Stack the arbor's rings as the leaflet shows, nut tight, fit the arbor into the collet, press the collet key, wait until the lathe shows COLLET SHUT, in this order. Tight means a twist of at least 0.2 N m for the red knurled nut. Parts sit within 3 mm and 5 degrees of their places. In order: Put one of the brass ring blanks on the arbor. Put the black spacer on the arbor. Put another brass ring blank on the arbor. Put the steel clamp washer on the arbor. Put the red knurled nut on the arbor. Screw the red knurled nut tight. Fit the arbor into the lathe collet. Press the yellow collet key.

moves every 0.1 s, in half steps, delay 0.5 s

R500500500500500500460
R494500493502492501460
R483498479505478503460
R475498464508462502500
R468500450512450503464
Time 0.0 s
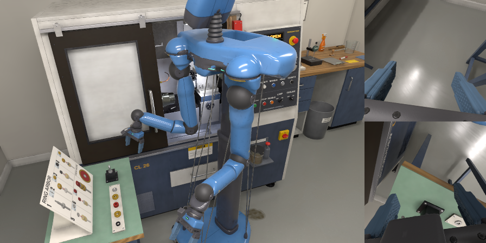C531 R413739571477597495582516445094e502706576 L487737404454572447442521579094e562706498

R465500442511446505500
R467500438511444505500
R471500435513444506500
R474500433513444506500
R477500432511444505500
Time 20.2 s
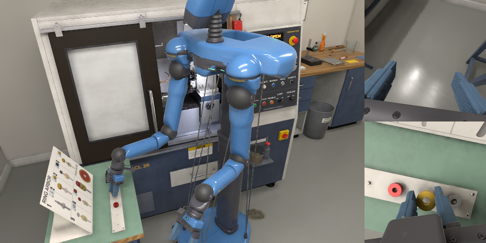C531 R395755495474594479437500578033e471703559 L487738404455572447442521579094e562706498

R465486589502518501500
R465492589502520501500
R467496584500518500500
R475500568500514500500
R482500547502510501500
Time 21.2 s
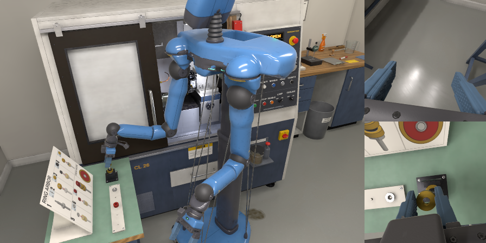C531 R380740535469595488466500594033e470704568 L487738404454572447442521579094e562706498

R500510500
R500520500
R500526500
R501528498
R503528499
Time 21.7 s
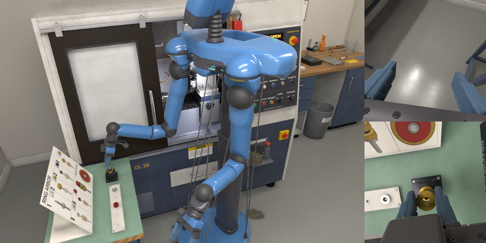C531 R379740537469594489467500594033e470704569 L487738404455572447442521579094e562706498

R502528501500500500515
R500518500
R500506500
hold
hold
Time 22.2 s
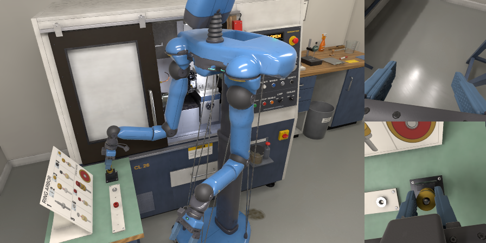C531 R379746537469594489467500594033e471704569 L487738404455572447442521579094e562706498

hold
hold
hold
R500476500
R501454498500500500495
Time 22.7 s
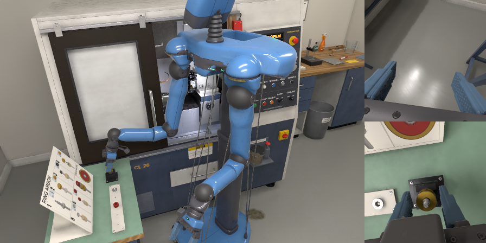C531 R379749537469595489467500594048e472705569 L487738404455572447442521579094e562706498

R504448491500496500500
R510454478500492500500
R521478455500488500500
R532504436500484500500
R536528428501484498500
R535544430501484498500
R532552436498482499500
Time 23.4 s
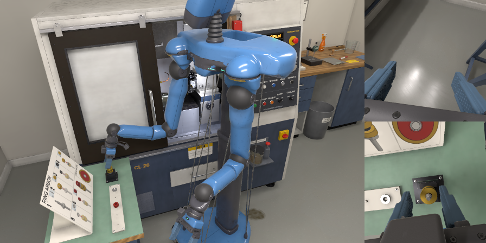C531 R380740535469594489465500594047e471704569 L487738404455572447442521579094e562706498

R529556443498482499500
R522548457500486500500
R515532474500492500500
R508516488498496499500
hold
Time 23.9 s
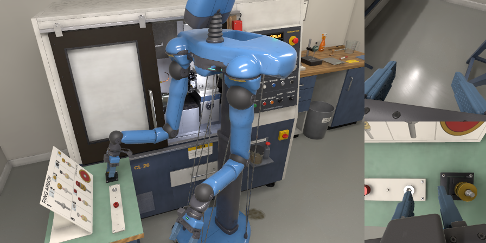C531 R388746518472595485452499587043e473704566 L488738404455572447442521579094e562706498

R500500500
hold
R498500499
R494512495
R490524493
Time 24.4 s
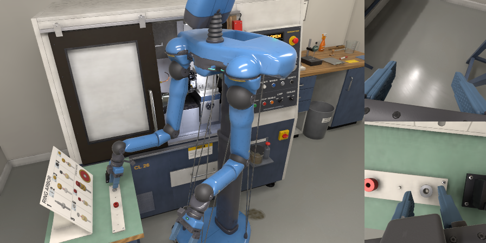C531 R393755509474595482444500583043e474705565 L487738404455572447442521579094e562706498

R493528497
R496526498
R500522500
R500518500500500500460
R500510500500500500460
R500502500500500500460
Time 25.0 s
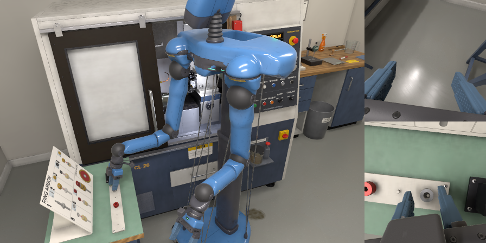C531 R391759508474595482444500583043e473704564 L487738404455572447442521579094e562706498

hold
R500502500500500500471
hold
hold
hold
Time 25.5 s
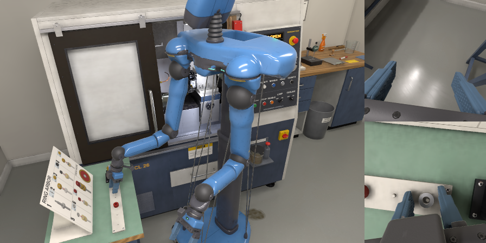C531 R391764508474595482444500583036e472704564 L487738404455572447442521579094e562706498

hold
R500486500
R500468500
R498448504500504500500
R497436512500510500500
R489430528500514500500
R481430544500516500500
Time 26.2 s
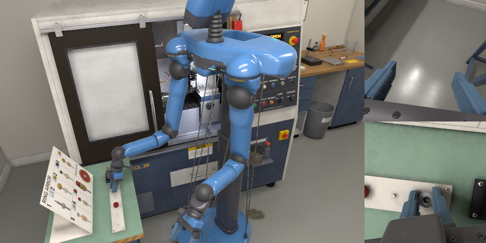C531 R391763508474595482444500583025e472704564 L488738404455572447442521579094e562706498

R474442561502518501500
R469462576502518501500
R466478581500516500500
R467490580500514500500
R473496562502512501500
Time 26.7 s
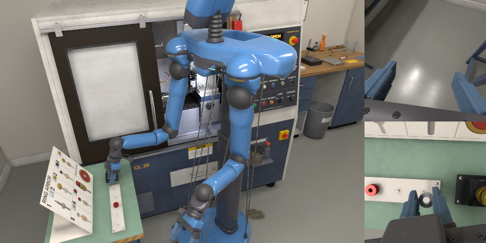C531 R389747513472595484451500587025e472704564 L488738404454572447442521579094e562706498

R482500542502510501500
R492500523
hold
hold
hold
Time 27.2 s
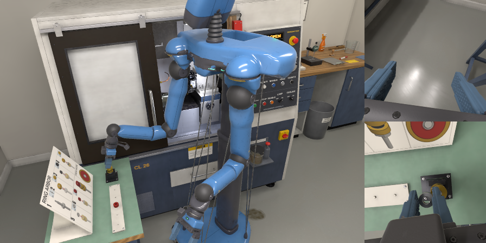C531 R381740533470595488464500593025e471704568 L487738404454572447442521579094e562706498

R500504500
R498510499
R498518499
R500524500
R502526501
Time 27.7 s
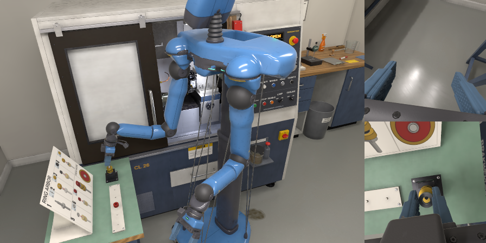C531 R379740537469595490467500594025e470704569 L487738404455572447442521579094e562706498

R502520501500500500516
R502512501
R500506500
hold
hold
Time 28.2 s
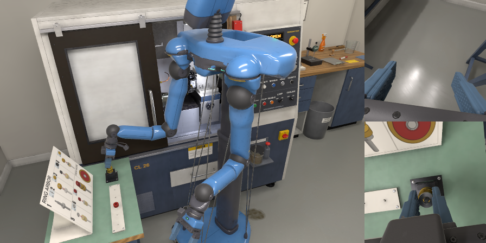C531 R379744537469595490467500594025e471704569 L487738404455572447442521579094e562706498

R500498500
hold
hold
hold
R501482498500498500503
R503466493501492498500
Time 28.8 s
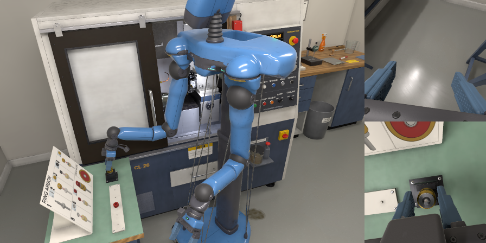C531 R379747537470595490467500594041e471704569 L487738404455572447442521579094e562706498

R511470472504478495500
R520484448507464494500
R527498429510454493503
R534510419512448493500
R535516417512446493500
R534518419512446493500
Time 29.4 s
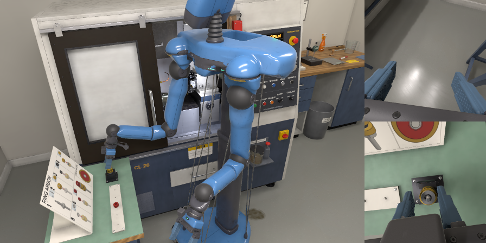C531 R380742536471595489463499593041e470704569 L487738404455572447442521579094e562706498

R532520418512444493500
R533524420511444492500
R533526420511446492500
R532526422511446492500
R531526424511446492500
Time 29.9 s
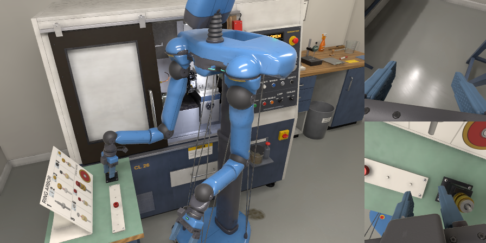C531 R388744515483598489424494565044e466702562 L487738404455572447442521579094e562706498

R530528428510448493500
R523522442509460495500
R516516461506472496500
R509508480501484498500
hold
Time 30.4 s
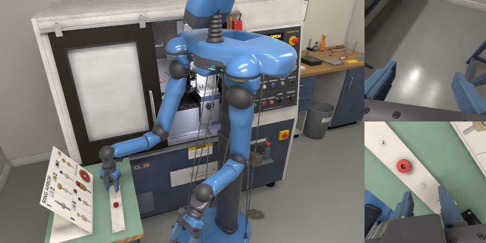C531 R397751493495600494401496517044e460698550 L487738404455572447442521579094e562706498

R501498503500500500500
hold
R500502500
R500516500
R499526502
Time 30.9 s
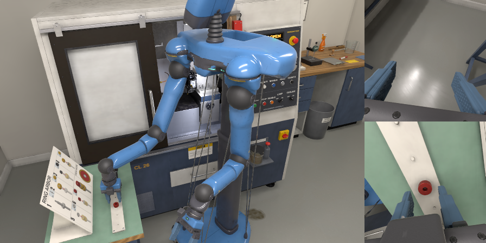C531 R402756481500600500401500488044e456692540 L487738404455572447442521579094e562706498

R499528502
R500524500
R502520501
R500516500500500500460
R500510500500500500460
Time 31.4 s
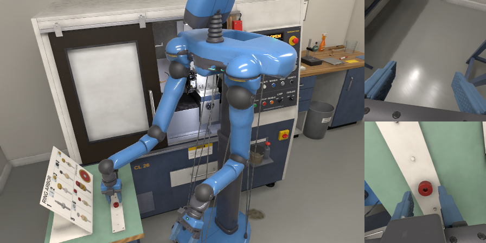C531 R402758481500600500401500488044e456692540 L487738404455572447442521579094e562706498

R500504500500500500460
hold
R500500500500500500471
hold
hold
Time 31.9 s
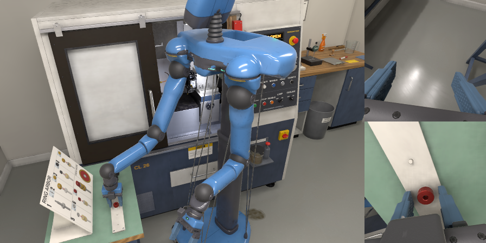C531 R402764482500600500401500488044e456691539 L487738404455572447442521579094e562706498

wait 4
R500482500
R499462502500498500500
R498446510500488500500
R493436523500478500500
R485434546500474500500
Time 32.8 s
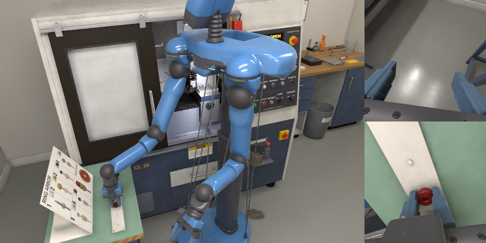C531 R402764482500600500401500488025e456691539 L487738404455572447442521579094e562706498

R476440566501470498500
R471456581501468498500
R467470588500468500500
R467480593502468501500
R467484593502468501500
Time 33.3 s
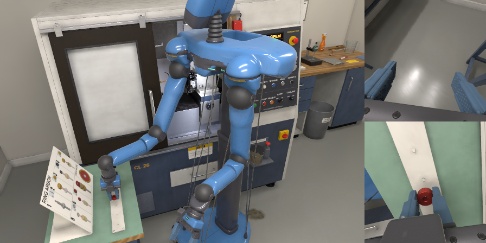C531 R400751485499600500403499477025e457693542 L487738404455572447442521579094e562706498

R467490593502468501500
R465494594500468500500
R466498592501468498500
R467498588502470501500
R474500570502476501500
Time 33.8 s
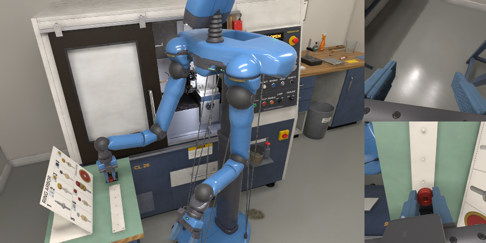C531 R392742508500600499414499449025e457697552 L487738404454572447442521579094e562706498

R484500548502484501500
R491500524502492501500
hold
hold
R501498498
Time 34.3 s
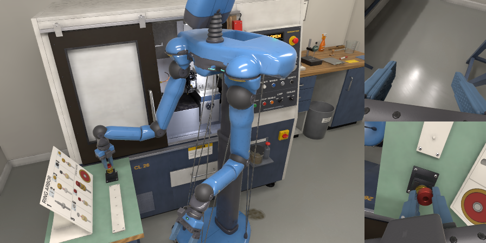C531 R383740533500600499433500426025e456698562 L487738404454572447442521579094e562706498

hold
R499504502
R499510502
R500514500
R502516501
